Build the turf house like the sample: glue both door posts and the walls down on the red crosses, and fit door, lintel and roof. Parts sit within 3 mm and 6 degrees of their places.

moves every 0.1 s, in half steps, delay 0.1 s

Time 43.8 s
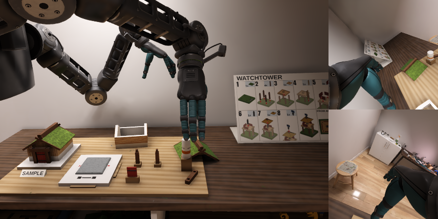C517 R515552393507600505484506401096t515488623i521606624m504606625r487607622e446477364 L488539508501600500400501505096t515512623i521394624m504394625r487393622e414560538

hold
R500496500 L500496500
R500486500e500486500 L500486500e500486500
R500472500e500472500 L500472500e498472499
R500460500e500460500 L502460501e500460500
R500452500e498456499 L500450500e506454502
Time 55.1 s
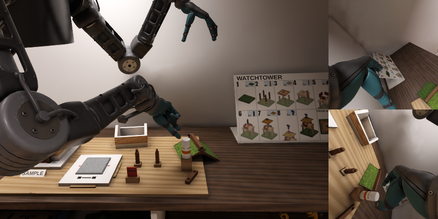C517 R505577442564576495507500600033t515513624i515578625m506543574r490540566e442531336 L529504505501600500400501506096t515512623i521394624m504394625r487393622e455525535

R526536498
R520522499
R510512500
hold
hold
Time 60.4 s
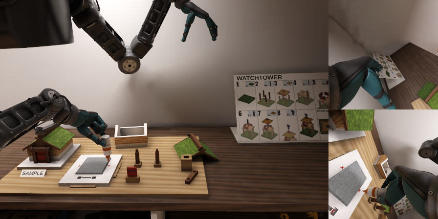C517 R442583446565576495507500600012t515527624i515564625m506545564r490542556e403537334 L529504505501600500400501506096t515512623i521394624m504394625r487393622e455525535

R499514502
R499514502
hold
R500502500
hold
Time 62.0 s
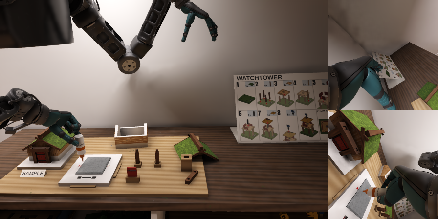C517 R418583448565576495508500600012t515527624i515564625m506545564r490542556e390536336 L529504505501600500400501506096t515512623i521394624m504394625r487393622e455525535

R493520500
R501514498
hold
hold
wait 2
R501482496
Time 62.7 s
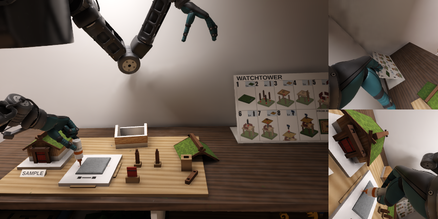C517 R417587448565576495508500600012t515527624i515564625m506545564r490542556e389536337 L529504505501600500400501506096t515512623i521394624m504394625r487393622e455525535

R505468486
R511476459
R521490434499500502500
R524498422
R521504430
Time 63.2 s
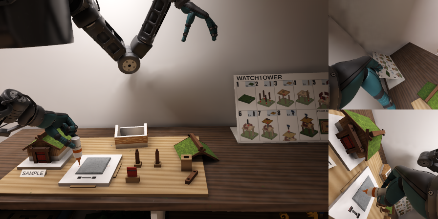C517 R419582440565576495508500600012t515527624i515564625m506545564r490542556e390532329 L529504505501600500400501506096t515512623i521394624m504394625r487393622e455525535

R513518453
R506530480
R501530496497502501500
R500522500e508508506
R499512502500500500500e508506503
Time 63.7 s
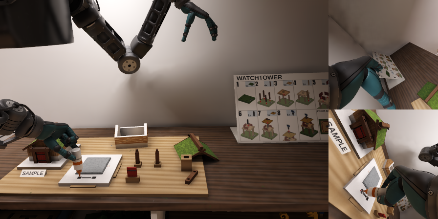C517 R422587429564576494508501600012t515527624i515564625m506545564r490542556e393526320 L529504505501600500400501506096t515512623i521394624m504394625r487393622e455525535

hold
hold
hold
hold
R503478499
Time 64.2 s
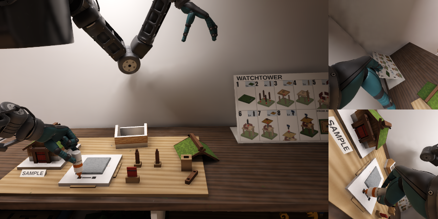C517 R422589429564576494508501600012t515527624i515564625m506545564r490542556e394527321 L529504505501600500400501506096t515512623i521394624m504394625r487393622e455525535

R507458500
R534464499
R561486496501500498500
R557510495
R534528496
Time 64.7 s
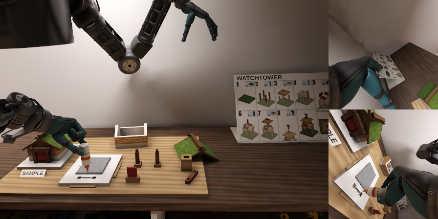C517 R431582429565576494508501600012t515527624i515564625m506545564r490542556e397526319 L530504505501600500400501506096t515512623i521394624m504394625r487393622e455525535

R514530500
R506524499
R500514500
hold
hold
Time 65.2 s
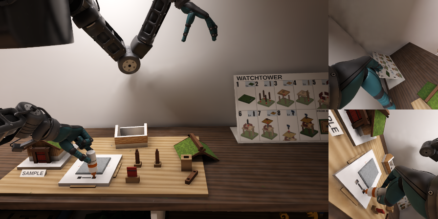C517 R434589428565576494508501600012t515527624i515564625m506545564r490542556e399527320 L529504505501600500400501506096t515512623i521394624m504394625r487393622e455525535

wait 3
R498478499
R503460499
R524460504
R552472509e533508505
R578482514e550516512
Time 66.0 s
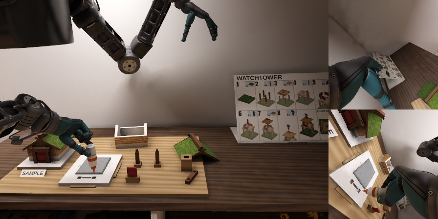C517 R436582429565576494508501600012t515527624i515564625m506545564r490542556e399527319 L529504505501600500400501506096t515512623i521394624m504394625r487393622e455525535

R595488517e558518518
R600488520501500498500e563516521
R601490518
R601490518
R601492518
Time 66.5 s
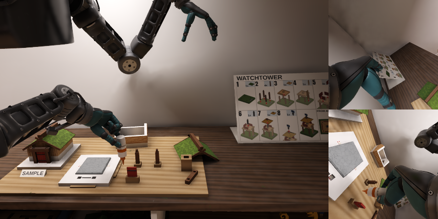C517 R460579433565575494508500600012t515527624i515564625m506545564r490542556e415530323 L529504505501600500400501506096t515512623i521394624m504394625r487393622e455525535

R601492518
R601490518498500499500
R601490518
R601492518
R598492516e570486526
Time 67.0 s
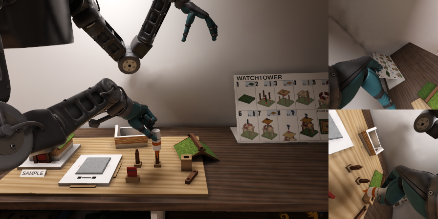C517 R488576438566575494509501600012t515527624i515564625m506545564r490542556e433532330 L529504505501600500400501506096t515512623i521394624m504394625r487393622e455525535

R588492517
R564500512
R539510507
R518510502
hold
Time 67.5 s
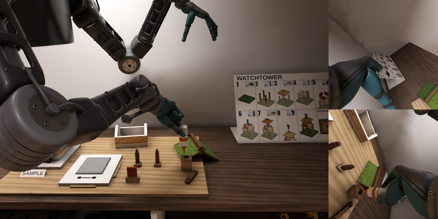C517 R508576442565575494509501600012t515527624i515564625m506545564r490542556e446529336 L529504505501600500400501506096t515512623i521394624m504394625r487393622e455525535

Rt501518495m500500499r500501499
hold
hold
hold
R504510498
R505520496502500501500
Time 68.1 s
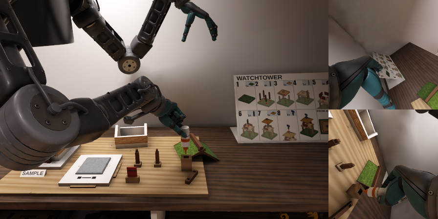C517 R509576442566575494509501600012t515527624i515564625m507545563r490543556e446529336 L529504505501600500400501506096t515512623i521394624m504394625r487393622e455525535

R504518498
R501510498
R500508500
R500512500
R500516500
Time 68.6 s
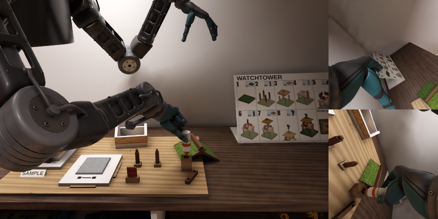C517 R510580441565576494509500600012t515527624i515564625m507545563r490543556e445530337 L529504505501600500400501506096t515512623i521394624m504394625r487393622e455525535

R500518500
R500518500
R500514500
R500508500
hold
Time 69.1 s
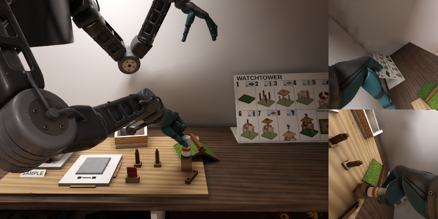C517 R509584441565576494509500600012t515527624i515564625m507545563r490543556e444531338 L529504505501600500400501506096t515512623i521394624m504394625r487393622e455525535

hold
R500500500
hold
hold
R500508500
R500514500500502500500
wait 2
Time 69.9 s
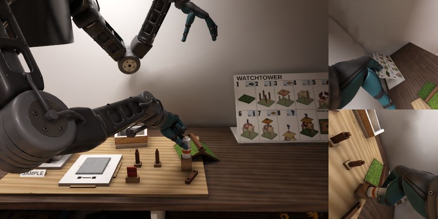C517 R509587441565576494509500600012t515527624i515564625m507545563r490543556e444531338 L529504505501600500400501506096t515512623i521394624m504394625r487393622e455525535

R500502500
R500502500
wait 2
Rt501509498i502492498
Rt500499500i500499500
Rt500498500i500502500
Rt500496500i500504500
Rt500491500i500511500m500500502r500499502
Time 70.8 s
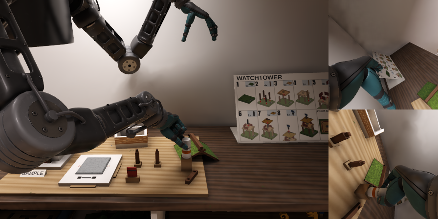C517 R509587441565576494510500600015t514525625i515566626m507545563r490543556e443532339 L529504505501600500400501506096t515512623i521394624m504394625r487393622e455525535

Rt501488500i500515500m500499506r500499505
Rt501492500i500511500m500500507r500499505
Ri500505500m500500506r500499505
Rm500500506r500499505
Ri500499500r500499505
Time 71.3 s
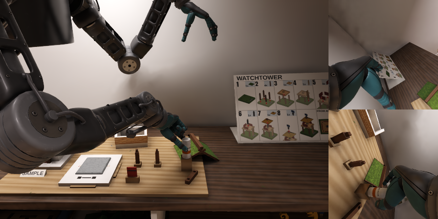C517 R509587441565576494510500600033t515514625i515580626m506544569r490542561e443532339 L529504505501600500400501506096t515512623i521394624m504394625r487393622e455525535

Rr500499503
Rr500499502
Rm500500501
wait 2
R487482501
R474464502t500506500i500494500
R464456502t500502500i500498500
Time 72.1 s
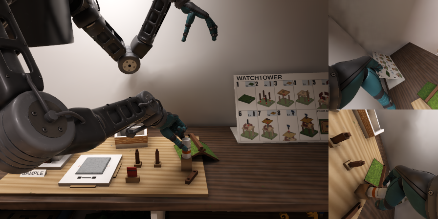C517 R509585441565576494510500600032t515514624i515579626m506544574r490540566e443532338 L530504505501600500400501506096t515512623i521394624m504394625r487393622e455525535

R456460504t500508499i500493499m500500499r500500499
R434482511501500503500t500504500i500494500m499500500r499500500
R417506516t500504500i500495500r499500500
R407516516501498503500t500503500i500496500r500500501
R404516517501498503500t500504500e454518503
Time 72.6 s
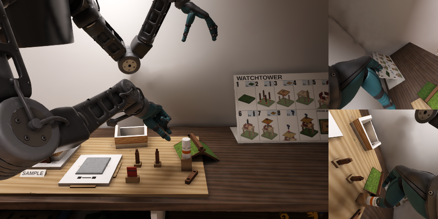C517 R493579444564576494510500600021t515521624i515571626m506544574r489540566e436534336 L529504505501600500400501506096t515512623i521394624m504394625r487393622e455525535

R404516517501498503500i500495499m501500500r501500500
R405518518499498504500t500509498i501489498m501500497r500500497
R407518516t500502500i500498500m501500500r500500499
R419520515t500508499i500494499m500500499r500500498
R457534510501500503500t499497501i499506501m499500502r500500502
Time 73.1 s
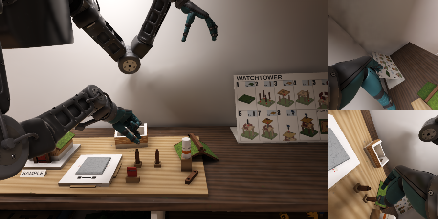C517 R468584448562578495508500600009t516529623i516563624m507544572r490540565e423538338 L529504505501600500400501506096t515512623i521394624m504394625r487393622e455525535

R501548503
R524550500m500500501
R526544498
R521532497t500499500
R517522497
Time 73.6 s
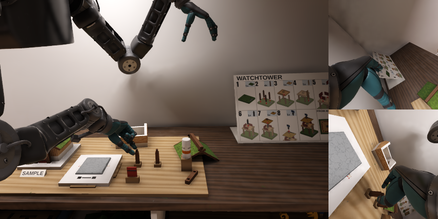C517 R465595449561579495508500600015t515526624i515568625m506544574r490540566e419540340 L529504505501600500400501506096t515512623i521394624m504394625r487393622e455525535

R509512501
R503504499
hold
hold
hold
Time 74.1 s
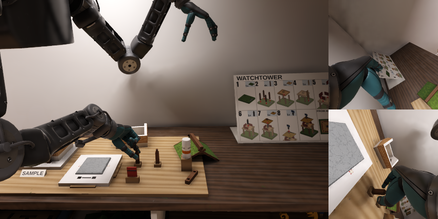C517 R468598449561579495508500600015t515526624i515568625m506544574r490540566e420540340 L529504505501600500400501506096t515512623i521394624m504394625r487393622e455525535

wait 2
R499498502
R497498501t500505500i500496500
hold
Ri500496500
Rt500504500i500496500
Rt500504500i500496500
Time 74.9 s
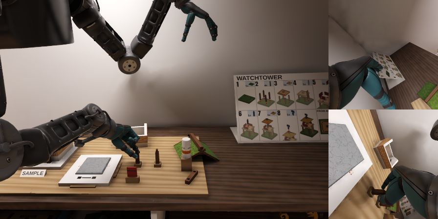C517 R467598449561579495508500600009t515530624i515565625m506543574r490540566e420540340 L529504505501600500400501506096t515512623i521394624m504394625r487393622e455525535

Rt500504500i500495500
Rt500504500i500495500
Rt500504500i501495500
Rt500501500i500498500
Rt501504498i501496498r500500499
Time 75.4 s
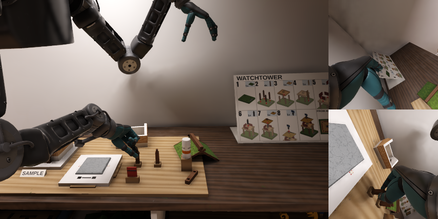C517 R467598449561579495508500600002t515535625i516559626m506543574r490540566e420540340 L529504505501600500400501506096t515512623i521394624m504394625r487393622e455525535

Rt501508497i501491497m500500497r500500497
Rt501511496i502489496
Rm500500497r500500497
Rt501511497m500500497r500500497
Rm500500497r500500497
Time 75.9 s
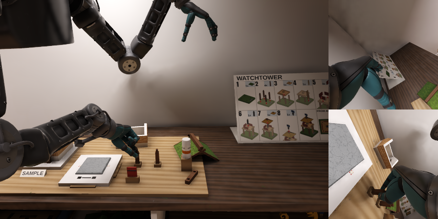C517 R467598449561579495508500600000t515536624i516558625m507544571r490540563e420540340 L529504505501600500400501506096t515512623i521394624m504394625r487393622e455525535

Rm500500497r500500497
hold
R500496500m500500497r500501497
R500478500e511496495
R497460498
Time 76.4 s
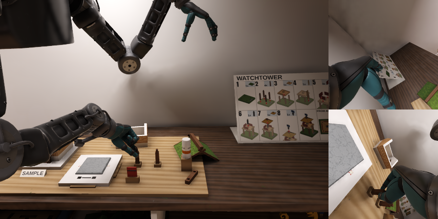C517 R467597449561579495508500600000t515536624i516558625m507544567r490541559e420540340 L529504505501600500400501506096t515512623i521394624m504394625r487393622e455525535

R481460489m500500497r500501498
R460470477
R434482465501502498500
R417492455m500501499r500501499
R406498450
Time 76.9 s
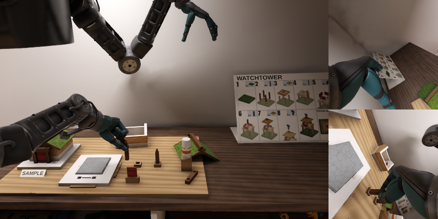C517 R457589443562579495508499600000t515536624i516558625m507544563r490542556e416537334 L530504505501600500400501506096t515512623i521394624m504394625r487393622e455525535

R408498450501502498500e442466451
R420498455e450466456
R432500461e458470466
R459514472
R482524483
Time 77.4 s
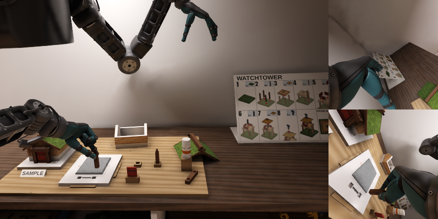C517 R435589431562578495509499600001t515536624i516558625m507545563r490543556e401529322 L529504505501600500400501506096t515512623i521394624m504394625r487393622e455525535

R497518493
hold
hold
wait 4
R501508491503506499500
R500516486503510499500
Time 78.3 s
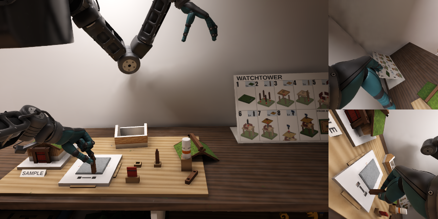C517 R434591430562578495509499600001t515536624i516558625m507545563r490543556e399528321 L529504505501600500400501506096t515512623i521394624m504394625r487393622e455525535

R498514489
R499508497
R500508500
R500512500
R500512500
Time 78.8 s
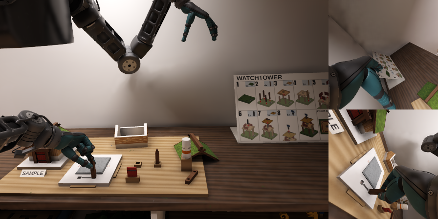C517 R434595428562578494513498599001t515536624i516558625m507545563r490543556e398528321 L529504505501600500400501506096t515512623i521394624m504394625r487393622e455525535

R500512500
R500508500
hold
hold
hold
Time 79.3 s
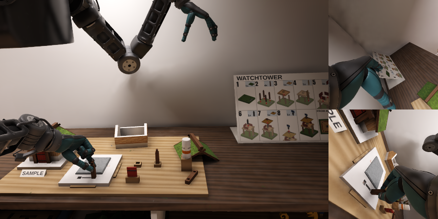C517 R434597428562578494513498599001t515536624i516558625m507545563r490543556e397528321 L529504505501600500400501506096t515512623i521394624m504394625r487393622e455525535

Rt502510497
hold
hold
Rt501505498i500495498
Rt499500500i500500501
Rt500498500i500502500
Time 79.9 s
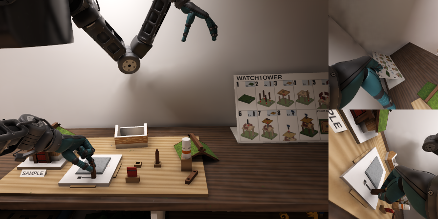C517 R434597428562578494513498599001t515535624i516558625m507545563r490543556e397528321 L529504505501600500400501506096t515512623i521394624m504394625r487393622e455525535

Rt500496500i500504500
Rt500491500i499509499m500500502r500499502
Rt500491500i499509500m500500504r500499505
Rt500494500i499506500m500499504r500499505
Rm500499507r500499505
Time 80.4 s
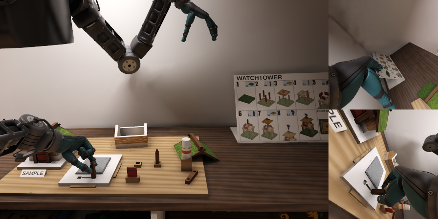C517 R434597428562578494513498599015t514526624i515568625m507545566r490542559e398528321 L529504505501600500400501506096t515512623i521394624m504394625r487393622e455525535

Rm499500504r500499505
Rm499501504r500499505
Rm500500502
Rm500500502
Ri500499500m500500502
R493490500m500500502
